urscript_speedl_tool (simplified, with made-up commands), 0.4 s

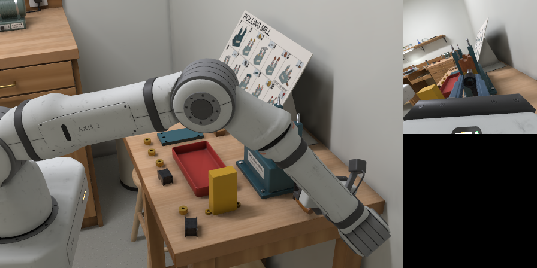R 198 590 889, -32 1 95, 91 26 31, 27. Base. Camera 1551, -1 49 87, 100 3 0

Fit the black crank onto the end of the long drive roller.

speedl(in_tool([-0.001, -0.001, 0.014, 0.00, 0.03, 0.01]), a=5)
rq_move(255)
set_base([0.000, 0.000, 0.000])
